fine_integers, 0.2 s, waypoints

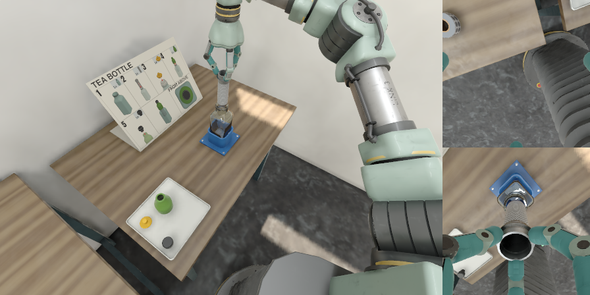R 495 -535 328, 0 0 -100, -99 -13 0, 32, tips 0 -24 146, 20 12 146, -22 12 146. L 431 140 310, 0 0 -100, 0 -100 0, 142, tips 0 82 147, 71 -41 147, -71 -41 147. Base. Camera 288 -21 682, 22 -56 -80, -91 -41 4
49486,-53460,32821,23629,-20686,12,3230,0,-2424,14576,1985,1168,14599,-2191,1242,14573,43097,13956,31032,-31404,-16,28,14210,0,8201,14657,7110,-4104,14653,-7108,-4106,14653,0,0,0

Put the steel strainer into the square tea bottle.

49524,-53409,30678,23628,-20697,12,1711,0,-1465,14176,679,462,13994,-873,554,13970,43093,13945,31033,-31412,-16,16,14210,0,8202,14656,7110,-4104,14653,-7108,-4106,14653,-21,4,-1
